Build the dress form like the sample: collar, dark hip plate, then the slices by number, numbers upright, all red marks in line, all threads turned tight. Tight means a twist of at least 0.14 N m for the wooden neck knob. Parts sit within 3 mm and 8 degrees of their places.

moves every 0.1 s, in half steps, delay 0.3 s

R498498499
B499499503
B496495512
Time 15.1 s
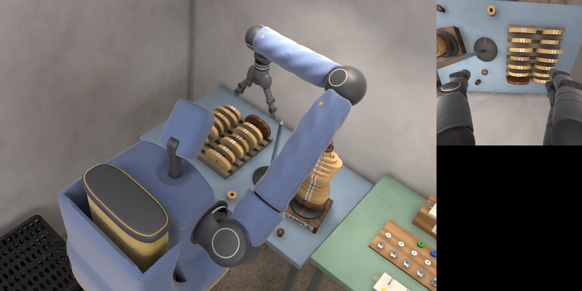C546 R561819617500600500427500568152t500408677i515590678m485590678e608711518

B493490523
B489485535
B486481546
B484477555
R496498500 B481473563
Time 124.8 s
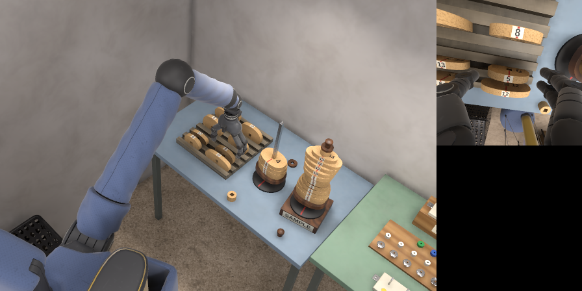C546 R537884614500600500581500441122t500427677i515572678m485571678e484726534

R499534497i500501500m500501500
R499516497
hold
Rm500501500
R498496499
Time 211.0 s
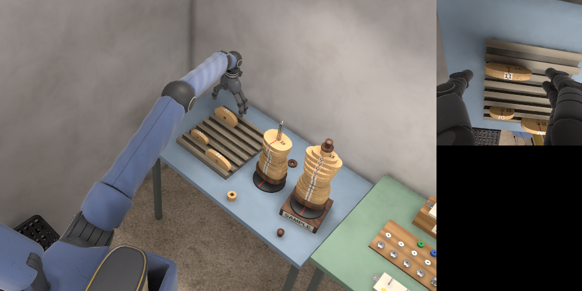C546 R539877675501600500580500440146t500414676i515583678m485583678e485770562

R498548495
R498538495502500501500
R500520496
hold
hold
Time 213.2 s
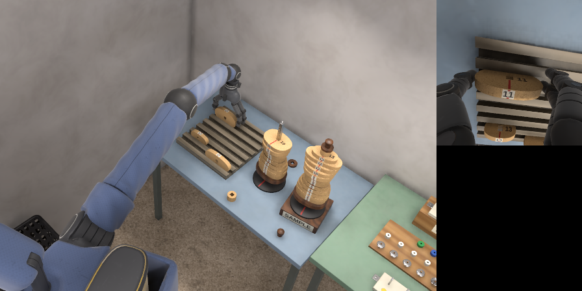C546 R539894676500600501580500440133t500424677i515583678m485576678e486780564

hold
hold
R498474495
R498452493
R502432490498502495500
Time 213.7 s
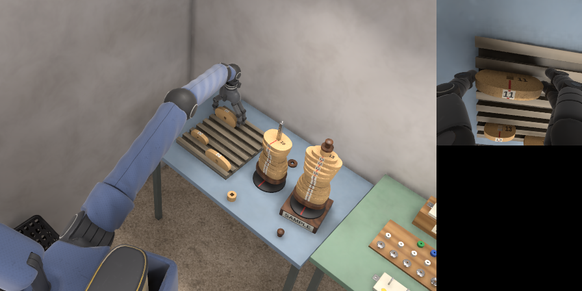C546 R539894675500600501580500440133t500424677i515583678m485577678e486780564

R502428488497504490500
R504438489496508483500e467492513
R509452488495508479500e460504519
R509462488494508476500e457514522
R512458485496508473500e455514523
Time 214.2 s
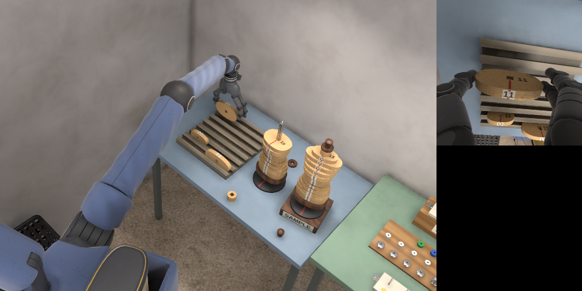C546 R539880674505600499578495438133t500424677i515583678m485577678e483770563

R512452485495508470500e448514523
R513450484495506468500e446512524
R517450485496502466500
R518450486499500465500
R518448486499498463500
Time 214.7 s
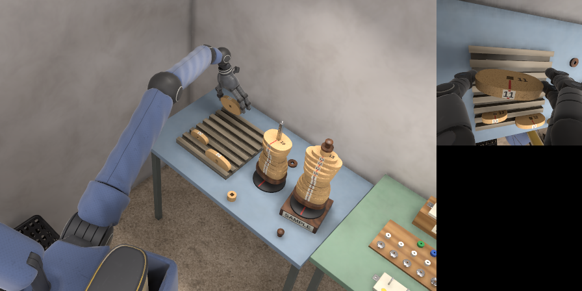C546 R543869671529596494570475433133t500424677i515583678m485577678e473764565

R521446485499496463500
R522446483502494462500
R523448479504492463500
R525448475506488464500
R528448472507486466500
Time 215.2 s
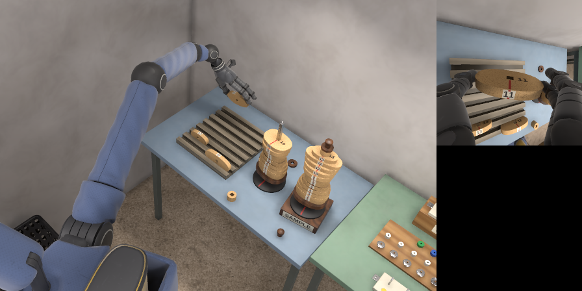C546 R550856668558581494560453435133t500424677i515583678m485577678e459755567

R529448470509486467500
R530448467510486468500
R530448460512484468500
R533448453516482470500
R534446447517480472500
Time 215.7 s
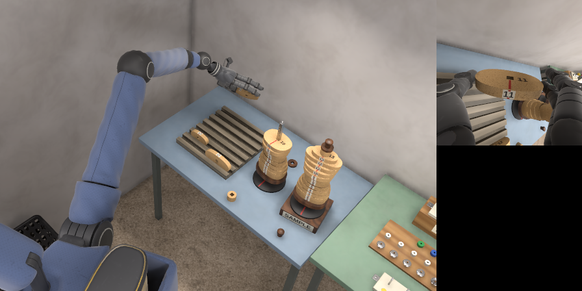C546 R557842662580559507550440438133t500424677i515583678m485577678e450741562

R535446438520480476500e498458471
R536446430523480479500e503458469
R537448422526480482500e506460468
R536446413527480485500e510460468
R536448407530482490500
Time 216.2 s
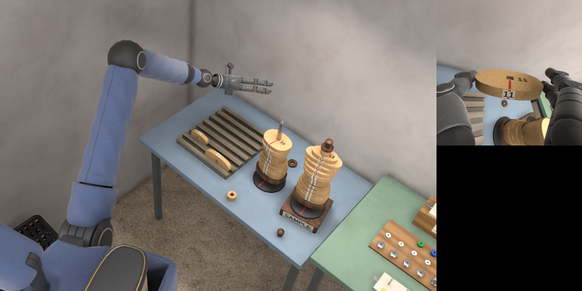C546 R566828649589534529545438436133t500424677i515583678m485577678e445726554

R535450404530482495500
R532452401530484499500
R530454400532486502500
R528458399531486503500e495486485
R525462398529486507500e453512520
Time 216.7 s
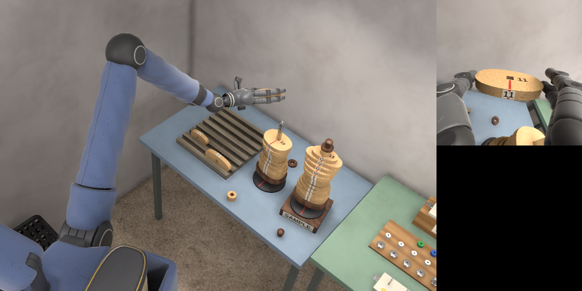C546 R575815626584515551552451429133t500424677i515583678m485577678e447712542

R521460401531488510500e433534545
R520462400530490512500e436552559
R518468408525490512500e456556558
R516472427520492510500e488536536
R512482453512496507500
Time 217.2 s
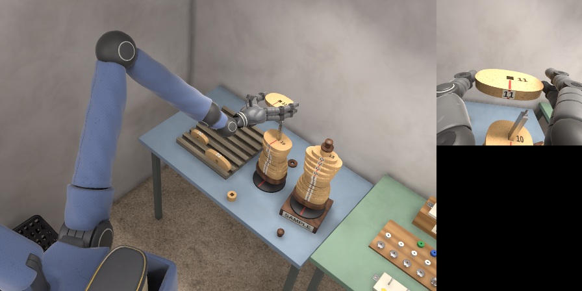C546 R581804600577503564563477426133t500424677i515583678m485577678e440709540

R507492477506498502500
hold
hold
hold
hold
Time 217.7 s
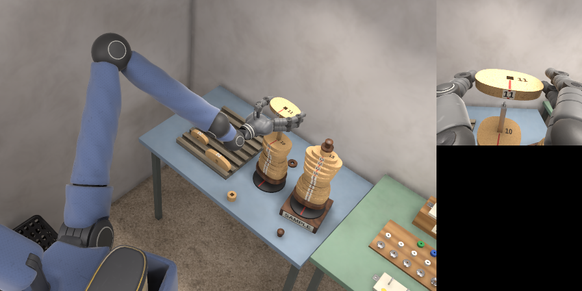C546 R584799586573500568568491427133t500424677i515583678m485577678e435716547

hold
hold
R500496500
hold
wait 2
R501516498499498502500
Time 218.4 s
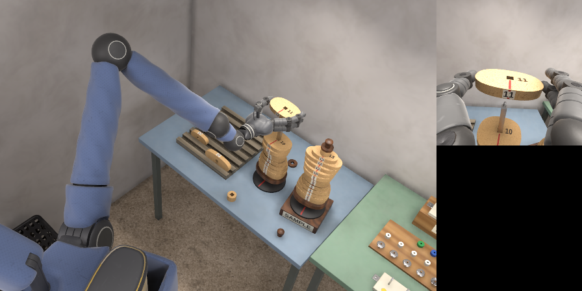C546 R584799587574500568567490427133t500424677i515583678m485577678e435716547

R501536498499496502500
R503550499499496502500
R503554499499496502500
R501546498499498502500e537520510
R501536498e537508499
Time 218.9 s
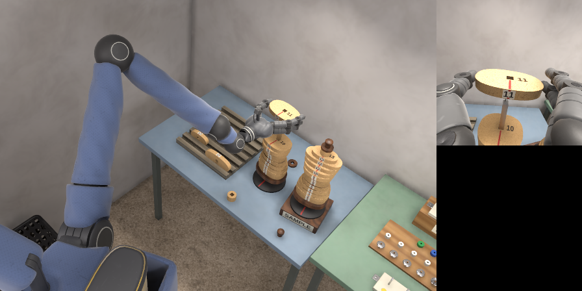C546 R584804587572501569569491428133t500424677i515583678m485577678e437719549

R499522497
R499516497
R499508497
hold
hold
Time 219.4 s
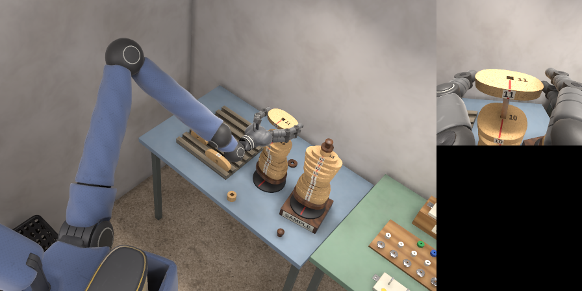C546 R585815587571502570570491429133t500424677i515583678m485577678e444723551

hold
R499514497
R501536498
R501558498
R501570498e582512489
R499568497
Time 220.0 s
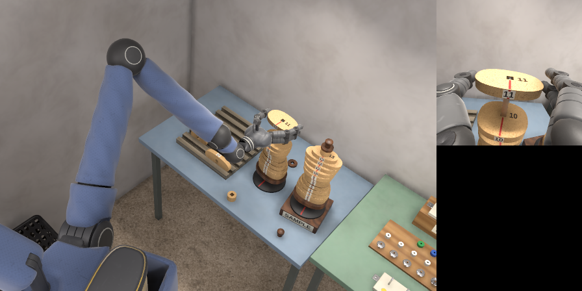C546 R584817587572502570570491429133t500424677i515583678m485577678e446723551

R499556497
R499540497
R498528499
R498512499
R499502497
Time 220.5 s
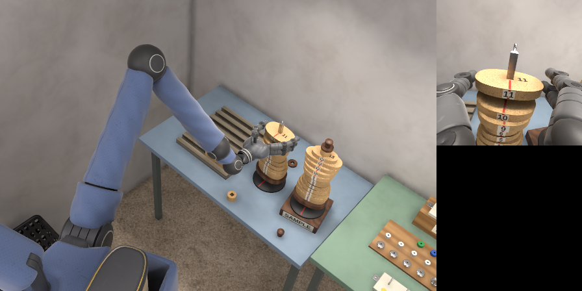C546 R585834587571502570570491429133t500424677i515583678m485577678e462726549

hold
hold
Rt500508501m500489502
R497496497t500503501m500496501
R496496494t500499500i500501500m500501500
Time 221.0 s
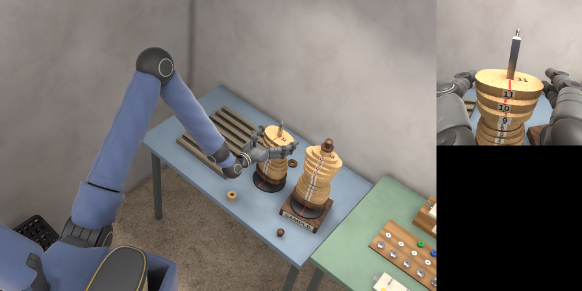C546 R585838587571502570570491429133t500424677i515583678m485577678e467727548

R491494490t500498500i500503500m500502500
R478490479499502504500t500497500i500504500m500503500
R469490469495502509500t500496500i500504500m500504500e455486506
R472506472488506519500t500492500i500504500m500508500e430496520
R479530483482508530500t500492500i500501500e426504525
R480544490481508533500t500494500i500498500e444500517
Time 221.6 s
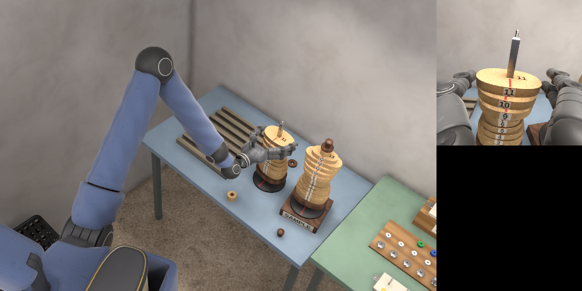C546 R583838585572503570569491429139t500422677i515586678m485579678e466725547

R479546492478508534500i500498500e463490501
R478544491478508534500t500499500
R475542492478506534500
R471540497476504534500
R468542500476502534500
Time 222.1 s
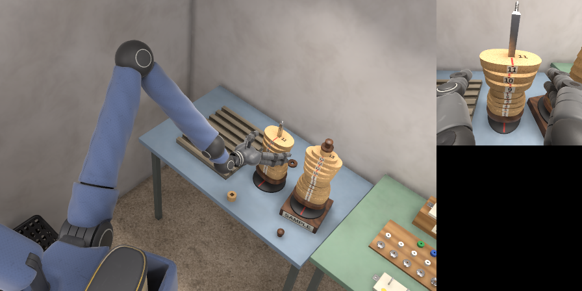C546 R577847580573530562566497425152t500412677i515587678m485587678e451723550

R464542505476502534500
R460540508474502533500
R454538514474498533500
R446538518475496531500
R441534524475494531500
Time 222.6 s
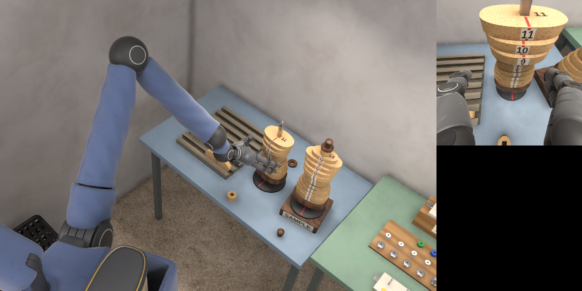C546 R568860580561562550563501422152t500411677i515588678m485587678e448717546

R437532529473492530500
R432528536474488528500
R429526543475486527500
R429520550475484527500
R430516552473482526500
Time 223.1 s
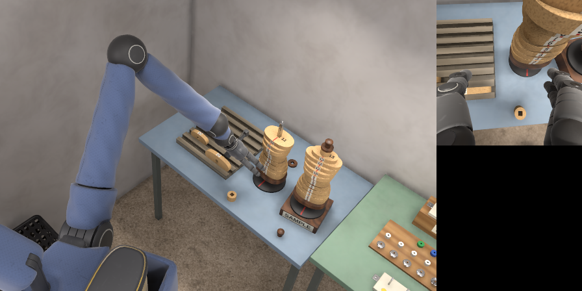C546 R553871586539586534565501424152t500411677i515588678m485587678e447714544

R439510551473482526500
R450508551473484524500
R465506545474488522500
R481504533478492517500
R492500516487496510500
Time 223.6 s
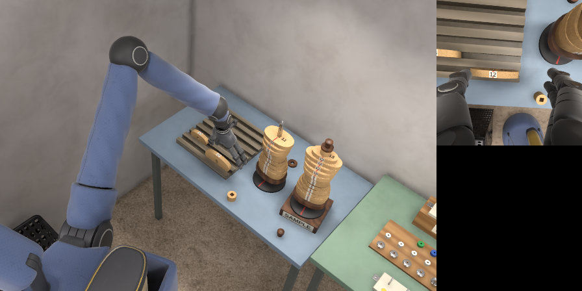C546 R534877598513598515576500435152t500411677i515588678m485587678e449717546

R497498503
hold
hold
R501516498
R501538496
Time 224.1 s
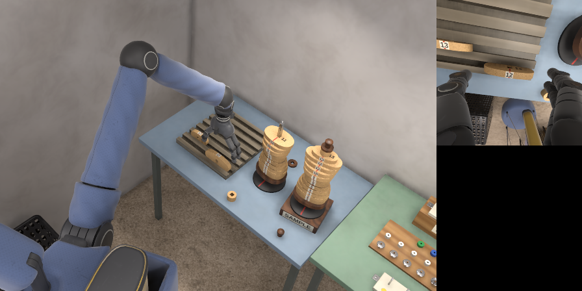C546 R529879606500600500580499440152t500411677i515588678m485587678e455722549

R501554496499502502500
R501556498
R501550498502500501500
R499540497
R499520497
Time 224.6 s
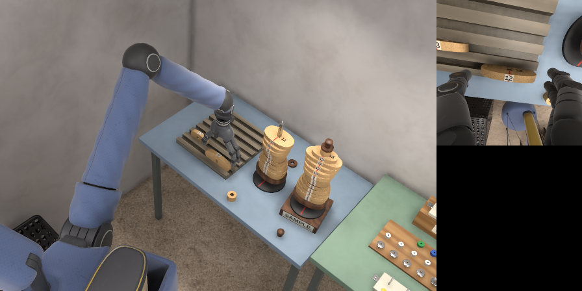C546 R529886605500600500579500439152t500411677i515588678m485587678e458727551

hold
hold
hold
Rt500498498m500497500
Rt500497497m500493501
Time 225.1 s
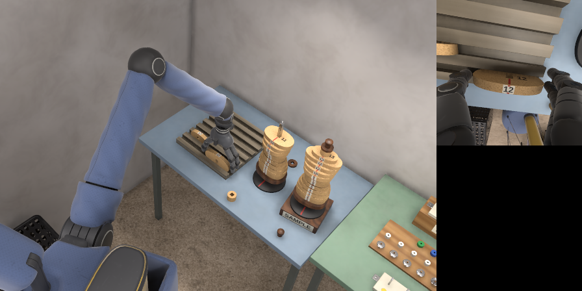C546 R529895605499600500579501439152t500411677i515588678m485587678e460732554

Rt500498498m500493501
Rt500502500m500492501
Rt500504501m500493501
Rt500504501m500493501
Rt500504501m500494500
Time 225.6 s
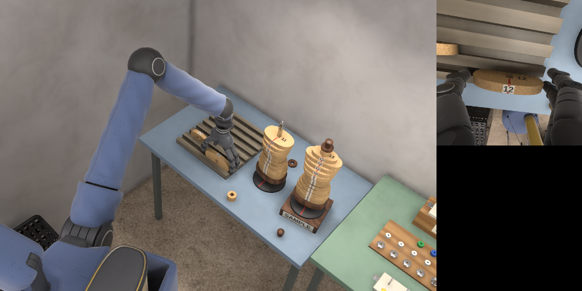C546 R529895605499600500579501439152t500409674i515588678m485581679e460732554

Rt500503500m500494500
Rt500502500m500493500
Rt500502500m500490501
Rt500504501m500490501
Rt500506501
R498492499
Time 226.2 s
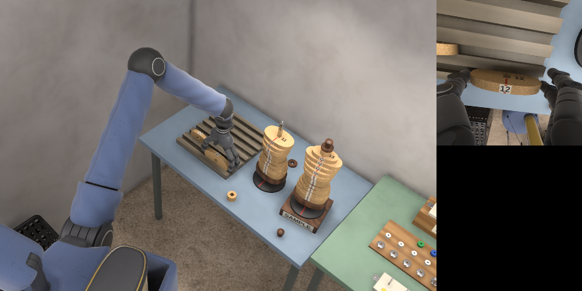C546 R529895605499600500579501439146t500412675i515588678m485574679e460732554

R498476499
R501454498
R503428499501500498500
R506410507502500494500
R518408524507500483500
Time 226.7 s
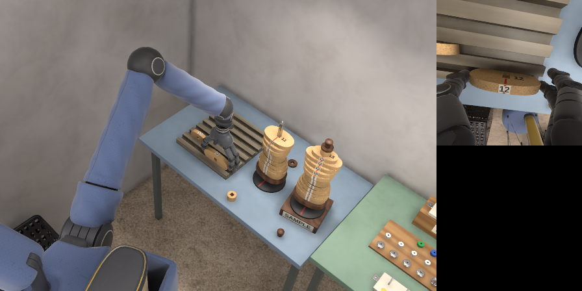C546 R529893605499600500579501439146t500411674i515588678m485573678e459731553

R532414545509500471500
R539418554511502466500
R541420555514502465500
R546420548516500463500
R549418540518500464500
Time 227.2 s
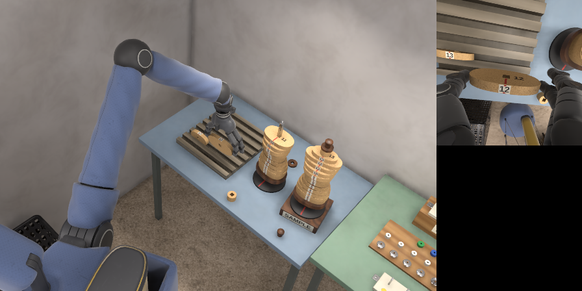C546 R534872611511599505579494439146t500412674i515588678m485573678e449721549

R552418533518500464500
R552420527520498465500
R555420519522498466500
R558420510524500466500
R560422500524498466500
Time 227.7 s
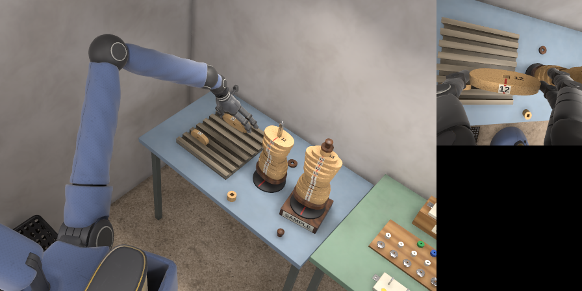C546 R547851623542589517574478436146t500412674i515588678m485573678e430719550

R561424492526498467500
R561424481527498470500
R563426471529496470500
R563428460528494472500
R563432449530494473500
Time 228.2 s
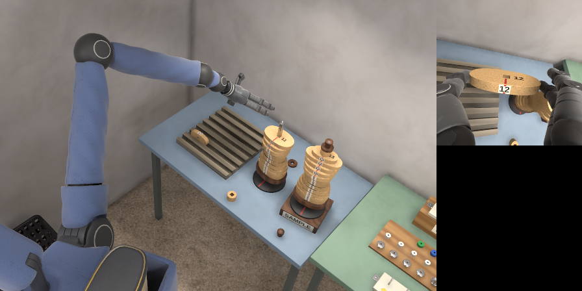C546 R563831627565568535567470432146t500412674i515588678m485573678e420719550

R560436440531494476500
R555442429532494478500e531512510
R552448417533492481500
R544454408535490481500
R530466400536490484500
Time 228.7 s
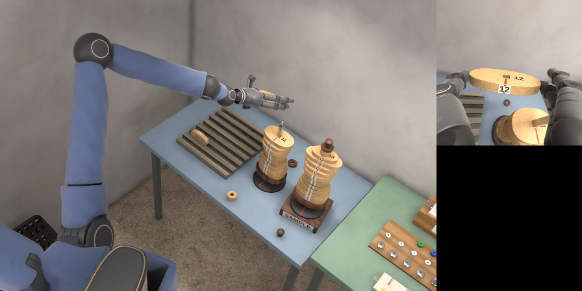C546 R579811616576539552563473428146t500411674i515588678m485573678e421718549

R514478398536492486500
R496492417530492490500
R485502440521494495500
R487504467511498498500
hold
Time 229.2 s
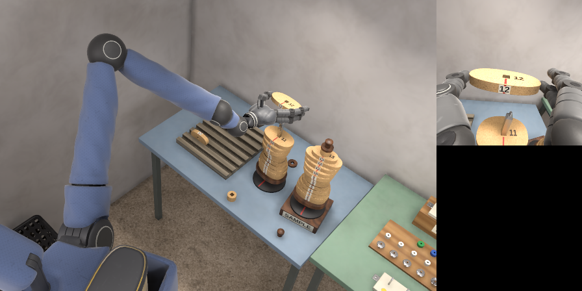C546 R588800593575509566566486426146t500412674i515588678m485573678e432718549

R499498497501500498500
R501498498
hold
hold
hold
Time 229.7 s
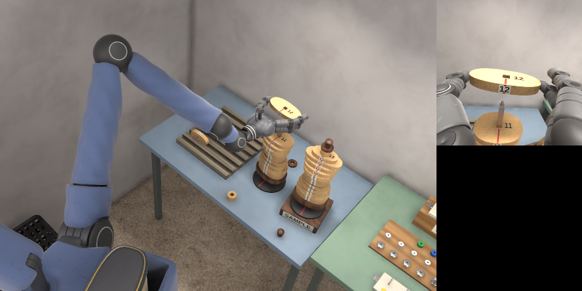C546 R586800586573500568568491427146t500412674i515588678m485573678e436718549

R501516498
R501536498e533510504
R500548500500498500500e543514506
R500548500e545514505
R501542498e542512501
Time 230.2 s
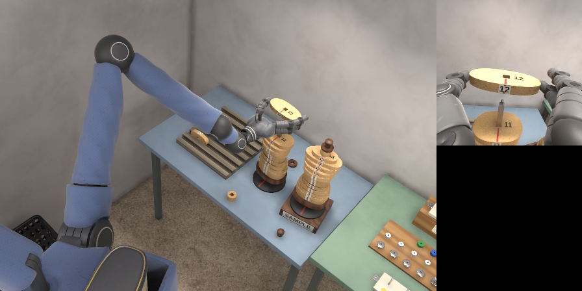C546 R586803585573500568568491427146t500412674i515588678m485573678e437719549

R500534496e539508500
R499524497e532506500
R499516497e527504498
R499506497
R499500497
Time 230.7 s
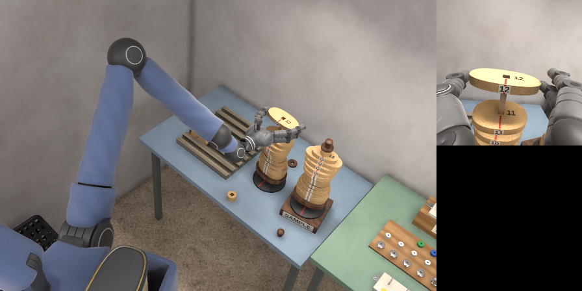C546 R586815586573500569568491428146t500412674i515588678m485573678e445721550

hold
hold
R501518498
R501542498
R501562498e575514490
R501568498e588514485
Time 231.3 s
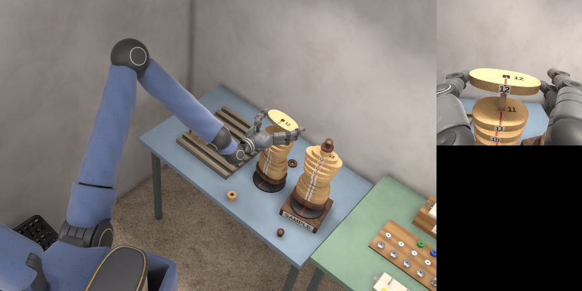C546 R586817586573500569568491428146t500412674i515588678m485573678e448721550

R499556497
R499536497
R499516497
hold
hold
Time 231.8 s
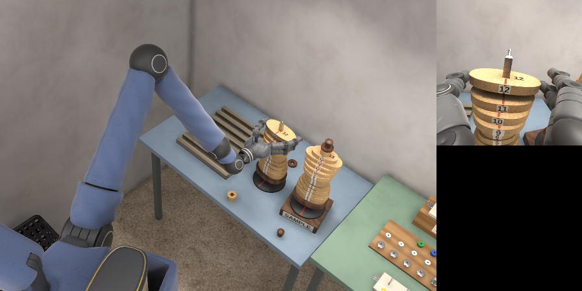C546 R586832586573500569569491428146t500412674i515588678m485573678e464724547

R481492484499502504500t500504501m500494501
R467492470497502507500t500501500m500498500e469482497
R465512474493504519500t500499500i500501500m500501500e452488507
R475540488490506531500t500495499i500503500m500504500e445502519
R480554496488508536500t500495501m500511501
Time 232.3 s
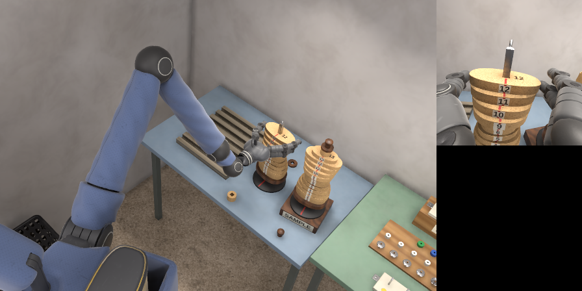C546 R585834585573501568568491427145t500412674i515588678m485573678e466724546

R479558498485508537500t500498502m500511500
R476554501484508537500i500499500m500511499
R471554504484506537500t500502502i500497500
R466552506483506538500
R462550509483504538500i500499500
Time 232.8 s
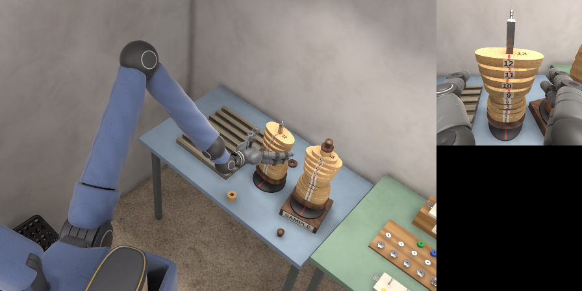C546 R578845581574525563564502424152t500408675i515591678m485582679e455721547

R456546513482504536500
R451546515480502535500e506484485
R443542521478500534500e506484485
R434540526478500534500
R427536534476498534500
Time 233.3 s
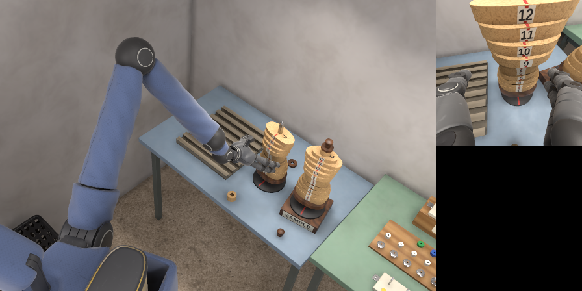C546 R569861583563557553558511419152t500410677i515588678m485588678e453715543

R418530539475496531500
R413522548476492529500
R408518554475488527500
R408514561475486525500
R410510566476486523500
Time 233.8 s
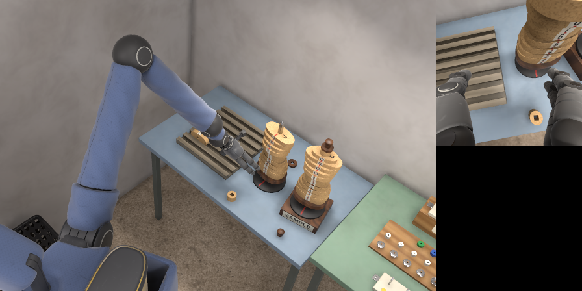C546 R550872591542582539555511417152t500410677i515588678m485588678e452711540

R414506572478484519500
R418504578478480517500
R426502585479478515500
R434500592479478515500
R445502597479478515500
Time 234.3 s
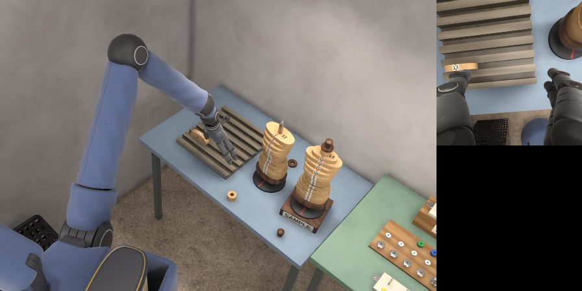C546 R526877608520595522563505423152t500410677i515588678m485588678e448712541

R460504598482478514500
R474506582485480511500
R485504561490486509500
R495500530
R500496506501498503500
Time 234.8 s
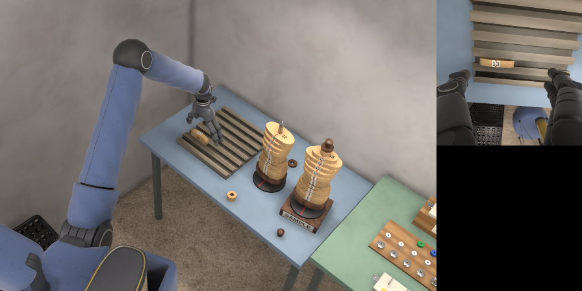C546 R509878632504600505577500436152t500410677i515588678m485588678e451723550

hold
hold
hold
hold
R502498501
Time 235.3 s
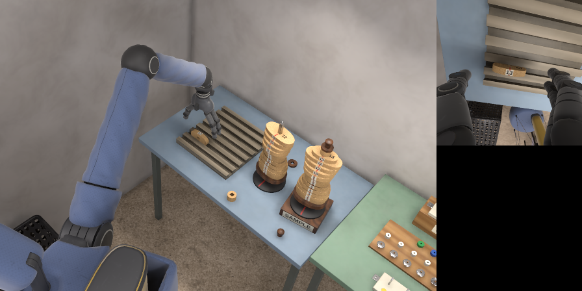C546 R507879641500600500581500442152t500410677i515588678m485588678e455729554

R502498501
hold
R501498498
hold
hold
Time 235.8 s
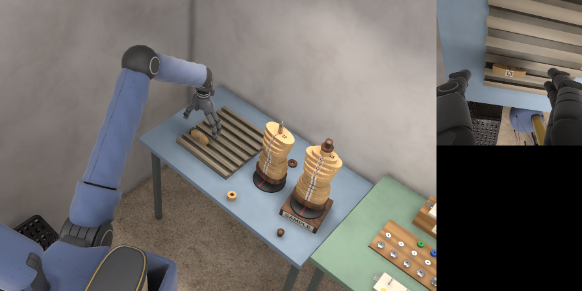C546 R507880641500600500581500442152t500410677i515588678m485588678e455730554

R499500497t500509500i500491500m500491500
R499502497t500512500i500488500m500488500
R501504498t500511500i500488500m500488500
R501504498t500508500i500489500m500489500
R501504496t500506500i500489500m500490500
R500504496t500505500i500495500m500495500
R499504497t500506500i500496500m500496500
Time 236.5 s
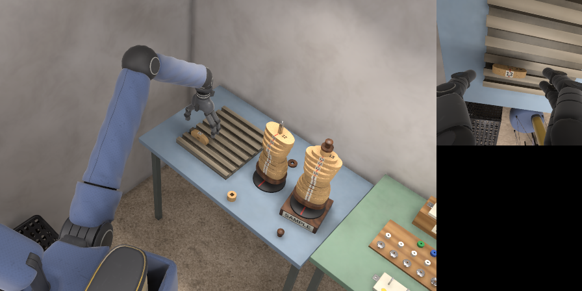C546 R507881641500600500581500442132t500421677i515576678m485576678e455731554

R501506498t500498500
R501508498t500505501i500491500m500491500
R501510498t500503500i500499500m500499500
R499514497t500506500i500497500m500497500
R500520496t500501499i500503500m500503500
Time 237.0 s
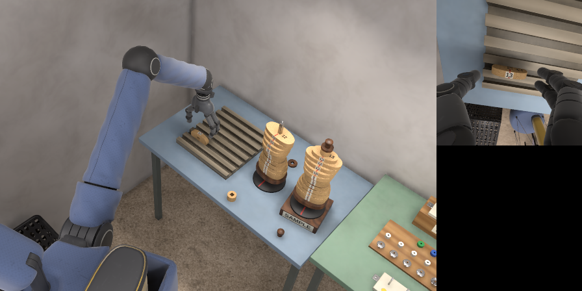C546 R507883641500600500581500442114t500429677i515566678m485566678e456732555

R501530496t500500499i500503500
R501540498m500503500
R501542498
R499538497
R501520498
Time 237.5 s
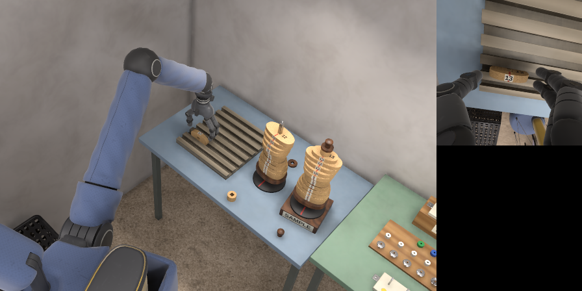C546 R507888641500600500581500442108t500433677i515564678m485564678e456735557

hold
hold
hold
hold
hold
